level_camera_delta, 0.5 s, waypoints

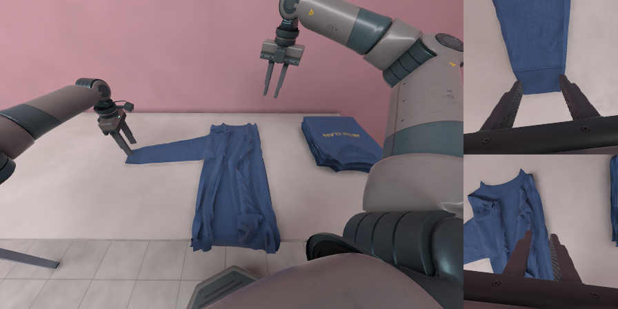R 156 272 603, -6 100 7, 92 8 -38, 32. L -457 481 513, 1 100 0, 23 0 -97, 65. Base. Head -24 46. Camera 1345, 0 72 69, 100 0 0

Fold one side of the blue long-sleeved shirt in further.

R500500500 L492552496500505501500 B500500500
